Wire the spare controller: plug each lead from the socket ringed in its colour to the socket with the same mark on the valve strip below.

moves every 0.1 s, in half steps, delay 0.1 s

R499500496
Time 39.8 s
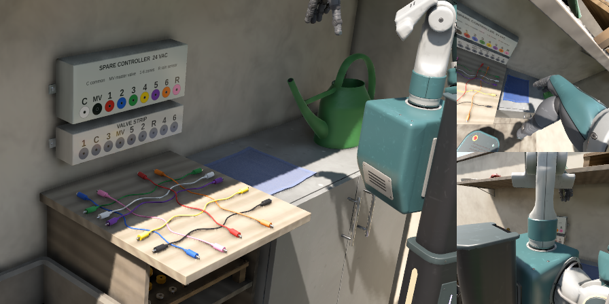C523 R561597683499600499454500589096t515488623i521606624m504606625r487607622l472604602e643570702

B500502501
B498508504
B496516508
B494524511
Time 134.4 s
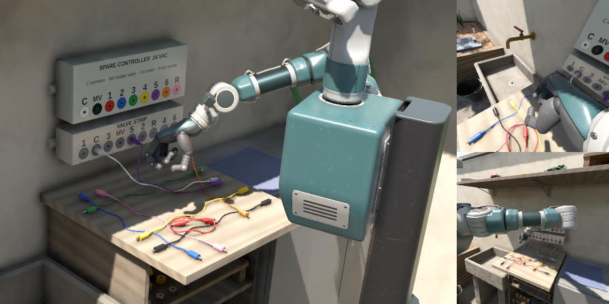C523 R476685648493589454401500517010t517529606i518565608m506543574r490540566l479539560e580619686

R503510488500548500500
R508518492500552498500
R512524492500554500500
R525544497502560500500
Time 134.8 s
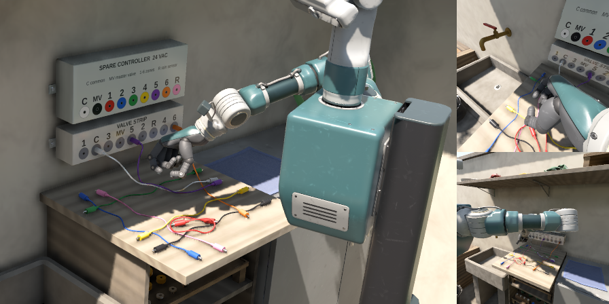C523 R476687646477588459414501550010t517529606i518565608m506543574r490540566l479539560e582621686

R541562501502566500500e498550498
R554574508500564500500
R559582513500556500500
R548578513502538500500
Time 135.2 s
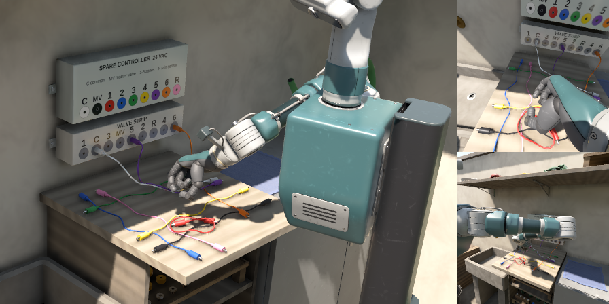C523 R485702648461588474444501583010t517529606i518565608m506543574r490540566l479539560e581630685

R535566508502522500500
R518542504500510500500
R506522499500504500500
R500508498
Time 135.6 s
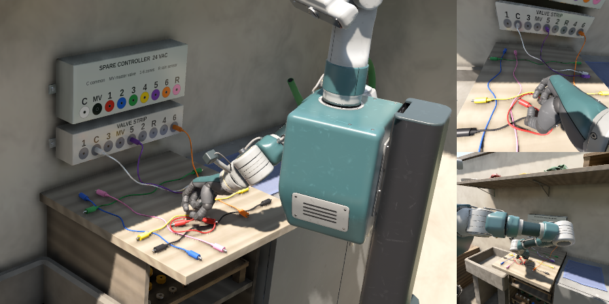C523 R490714650457588480458500591010t517529606i518565608m506543574r490540566l479539560e579636685

hold
hold
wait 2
R497504495
R492508492
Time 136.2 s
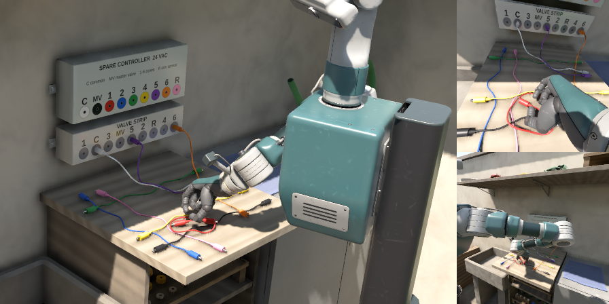C523 R490714650457588480458500591010t517529606i518565608m506543574r490540566l479539560e579637685

R486514491500498500500
R482520490
R488522491
R495520495t500502500i500498500
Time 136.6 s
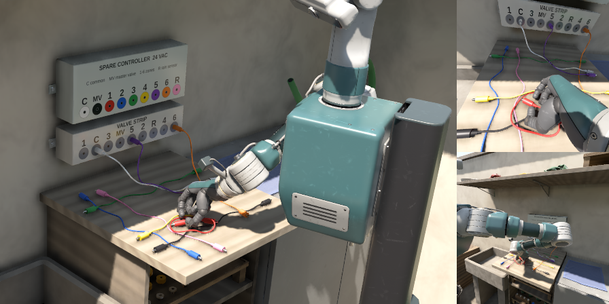C523 R487717649458588479457500590010t517529606i518565608m506543574r490540566l479539560e575639685

R501514496t500502499i500497499m500500499r500500499l500500499
R500508498t500501500i500499500m500501500r499500500l500499500
R500504498t500501499i500498499m500500499
Rt500500501i500501500m500500501
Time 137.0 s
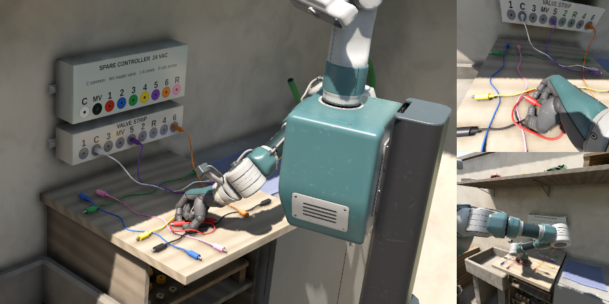C523 R487721648458588480457500590008t517531606i518563607m506544574r490540566l479539559e573641685

Rt500502501i500498501
Rt500504501i500496501r501500500
Rt500505500
Ri501495500
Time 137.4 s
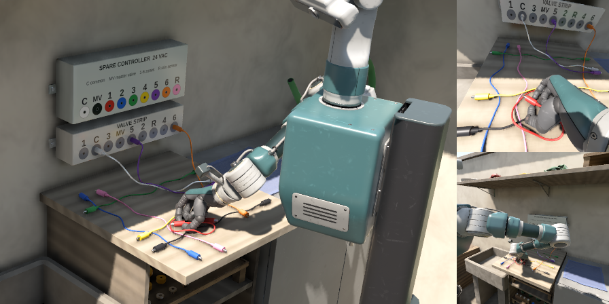C523 R487721648458588480457500590005t518532607i518561608m506543574r490540566l478539560e573641685

Rt500500499i500498499l500501500
Rt500503498i501496498m500500498r500500498l500501498
Rt500506497i501493497m500500497r500500497l501500497
R503502497i501494497m500500497l501501497
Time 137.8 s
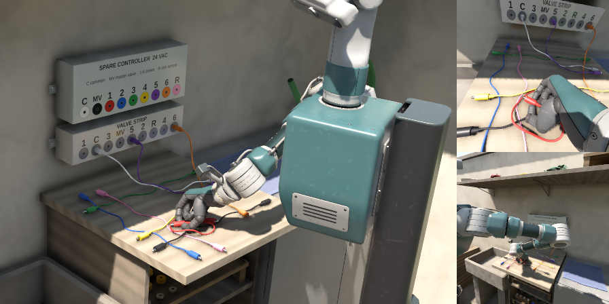C523 R487721649458588480457500590003t518533606i518559608m506543574r490540566l478539559e573641685

Ri501494497m500500497r500500497l501501497
Rm500500497r500500497
Rm500500497l500500498
Rm500500497r500500497l500500498
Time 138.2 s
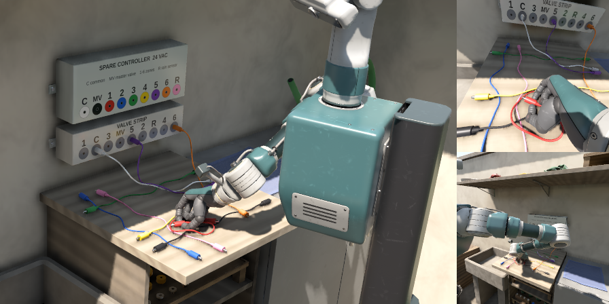C523 R487721649458588480457500590002t518534606i519558607m506544570r491540562l479540555e573641685

hold
Rt501506497m500500497r499500497l500501498
hold
Rm500500497r500501498l500501498
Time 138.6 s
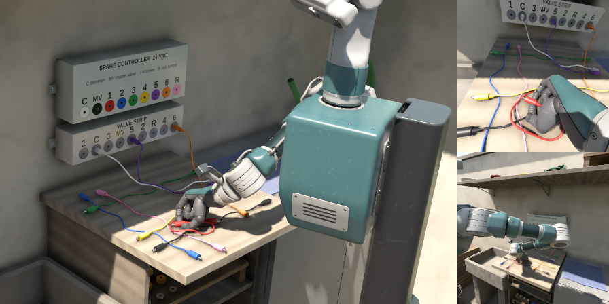C523 R487721649458588480457500590002t517534606i519558607m506544566r490540559l479540553e573641685

hold
hold
Rm500501499r499501499
hold
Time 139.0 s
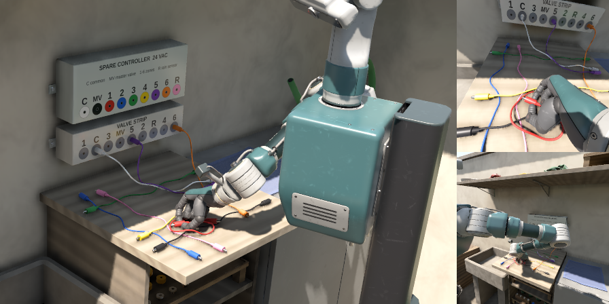C523 R487721649457588480457500590002t518534606i519558607m507544564r490541557l478541551e573641685

Rt501509496i502491496m500501500r500502500
R503496497t502515493i503486492m500500501l500500501
R501484496t502518491i503483490r500501500
R500466500503502497500t502515492i503486491m500500499l500500499
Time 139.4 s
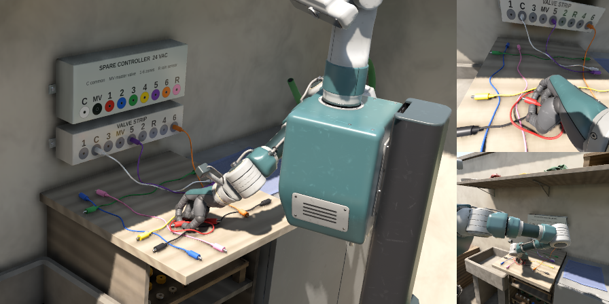C523 R487721648458588480457500590001t517535605i519558607m506545563r490543557l478542551e573641685

R499446504504506493500t502510496i502490495m500501498r499501499e505472505
R498426508507510487500t502507497i502492496e493464505
R498414510508514481500r500500499
R497406514509516477500t501509496i501490495
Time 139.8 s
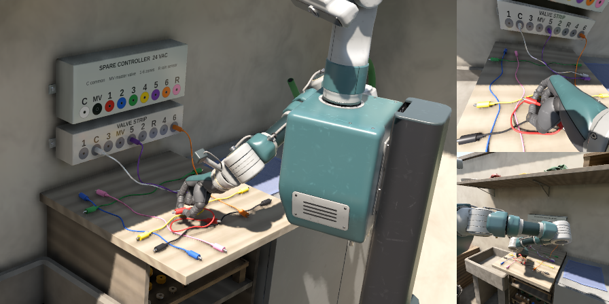C523 R487710650461591484461500592002t517535606i519558608m506545562r489544556l478542551e573636685

R500402516510516476500t501511494i501489493m500500501
R508400520507516479500t502513493i503487492
R515398524505516485500t502515492i503486491e505456503
R521398527505514489500t503516491i504484490e518456502
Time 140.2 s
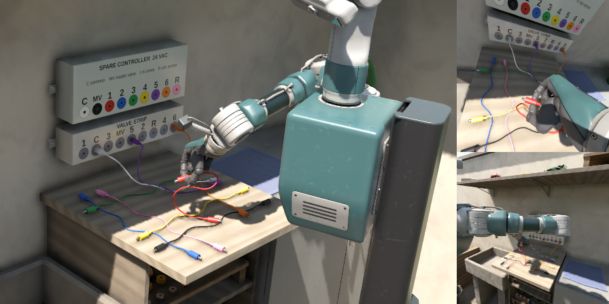C523 R488690654475597493472500596002t517535605i518558608m506545563r490543556l478542550e569629686

R522398528502512492500t503517490i504483489
R522400528501512494500
R523400526501510494500t503517491
R522402519502508498500
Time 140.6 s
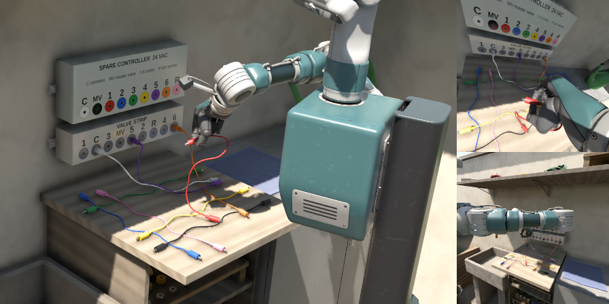C523 R493668661481598496481500598001t517536605i518557607m506545563r490543556l478542550e574621686

R524406512502506500500
R528410504499502504500
R526414502499500506500
R525422499501500506500t503514493i503486492
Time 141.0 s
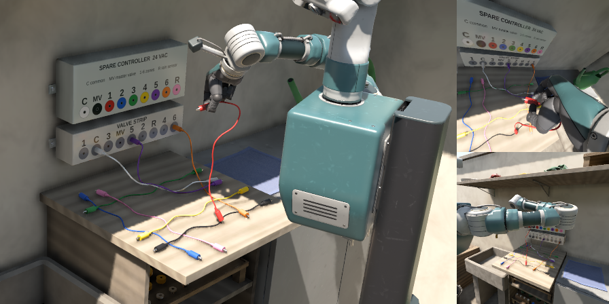C523 R498648664480598497485500599001t517536605i518557607m506545563r490543556l478542550e579616686

R521434499t503512494i503488493m500500499e518480494
R515454497500500502500t502508497i502492496l500501500e513488495
R509472498500500502500t502507497e509496496
hold
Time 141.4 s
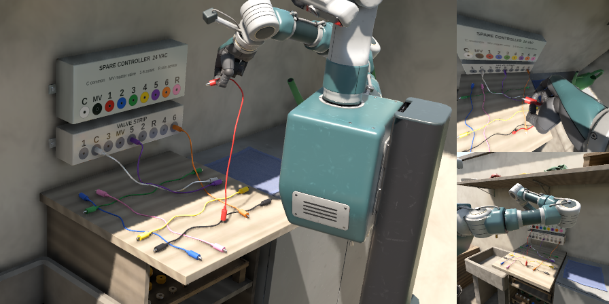C523 R502634664477597497485500599002t517535605i518558608m506545562r490543556l478542550e582613685

R501496496
hold
hold
hold
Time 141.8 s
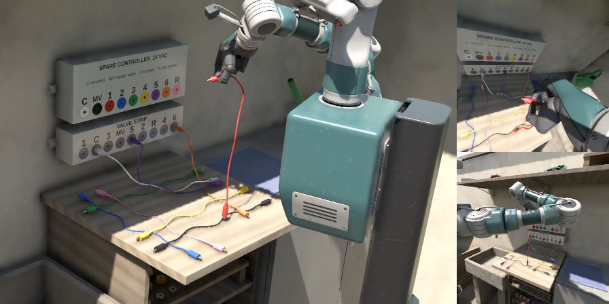C523 R503632664477597496485500599002t517535606i520558608m506545562r490543556l478542550e583612685

hold
hold
R498500498
hold
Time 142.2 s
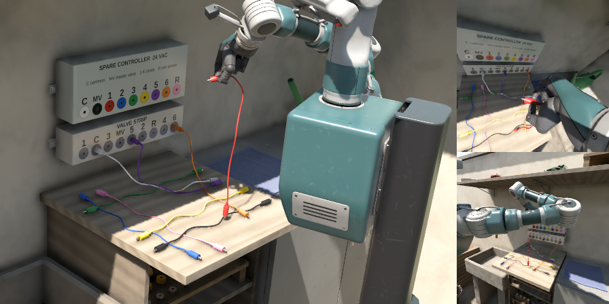C523 R503632664476597497485500599002t517535606i520558608m506545562r490543556l478542550e583612685

hold
hold
hold
hold
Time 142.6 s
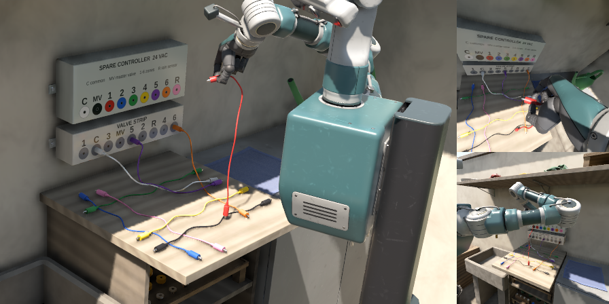C523 R502633665477597497485500599002t517535606i520558608m506545562r490543556l478542550e582612685

hold
hold
hold
hold
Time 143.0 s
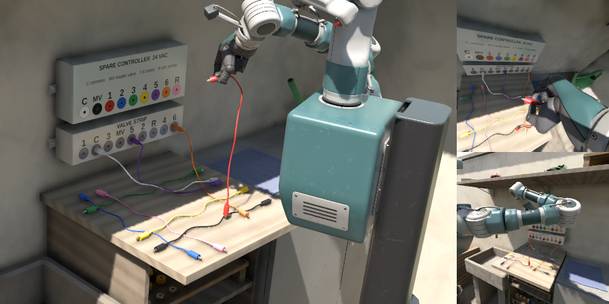C523 R502633665477597497485500599002t517535606i520558608m506545562r490543556l478542550e582612685

hold
hold
hold
hold
